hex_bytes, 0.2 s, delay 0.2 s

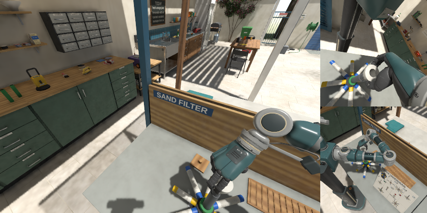R 193 422 167, 0 100 -1, -89 0 -45, 51, tips 15 13 124, 24 79 125, 6 79 125, -10 43 56, -22 42 51. Base. Camera 768, 0 61 79, 100 0 0

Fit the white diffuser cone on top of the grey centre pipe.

8007FB87E8008008009F4800800800800800800800800800800800800800800800800800800
